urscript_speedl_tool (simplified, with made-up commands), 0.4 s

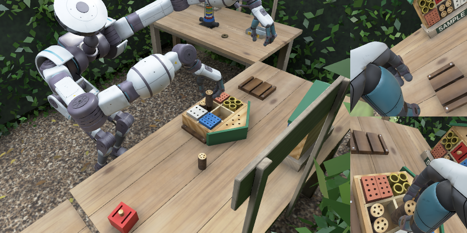R 107 773 988, -2 100 2, 100 2 -4, 27, tips 21 31 153, 30 79 154, 5 78 154. L 409 696 1321, 1 100 0, -68 0 73, 51, tips 21 -23 153, 30 -94 155, 6 -94 154. Camera 940, -5 68 73, 100 7 0

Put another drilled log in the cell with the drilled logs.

right: speedl(in_tool([-0.001, -0.001, 0.030, 0.00, 0.00, 0.00]), a=5)
right: rq_move(229)
right: set_thumb([0.000, 0.000, 0.000])
right: set_index([0.000, 0.000, 0.000])
right: set_middle([0.000, 0.000, 0.000])
left: speedl(in_tool([0.001, 0.000, 0.000, 0.00, 0.00, 0.00]), a=5)
left: rq_move(147)
left: set_thumb([0.000, 0.000, 0.000])
left: set_index([0.000, 0.000, 0.000])
left: set_middle([0.000, 0.000, 0.000])
